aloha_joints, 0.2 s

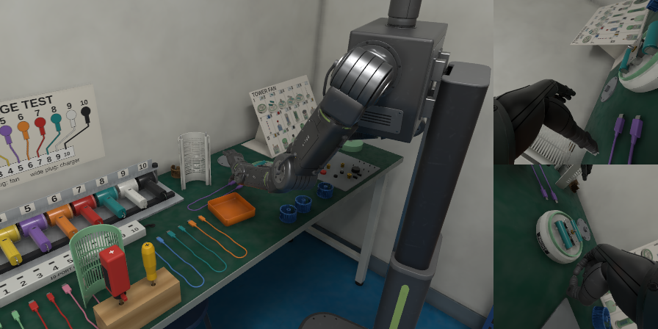R joints -16 30 -15 105 -5 -48 22, 395 -300 861, 4 -28 -96, 99 11 1, 0, tips 14 30 91, 15 46 92, 6 36 57, -8 34 51, -18 34 46. L joints 22 -4 -41 45 -8 14 -1, 565 -94 886, 65 -27 -71, -40 68 -62, 81, tips 13 10 103, 18 -89 104, 3 -90 105, -11 -90 102, -24 -88 86. Torso joints 915. Base. Camera -105 964 1582, 43 -76 -48, -86 -51 2
[0.392, -0.078, -0.713, 0.790, -0.136, 0.237, -0.018, 1.00, 0.013, 0.010, 0.103, 0.018, -0.089, 0.104, 0.003, -0.090, 0.105, -0.011, -0.090, 0.102, -0.024, -0.088, 0.086, -0.284, 0.531, -0.257, 1.827, -0.095, -0.846, 0.378, 0.00, 0.014, 0.030, 0.091, 0.015, 0.046, 0.092, 0.006, 0.036, 0.057, -0.008, 0.034, 0.051, -0.018, 0.034, 0.046, 0.915, 0.000, 0.000, 0.000]

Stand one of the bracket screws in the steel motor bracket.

[0.393, -0.078, -0.713, 0.789, -0.136, 0.238, -0.018, 1.00, 0.013, 0.010, 0.103, 0.018, -0.089, 0.104, 0.003, -0.090, 0.105, -0.011, -0.090, 0.102, -0.024, -0.088, 0.086, -0.212, 0.616, -0.255, 1.782, 0.242, -0.775, 0.348, 0.00, 0.015, 0.034, 0.089, 0.016, 0.042, 0.090, 0.006, 0.036, 0.057, -0.009, 0.035, 0.051, -0.018, 0.034, 0.045, 0.915, 0.000, 0.000, 0.000]
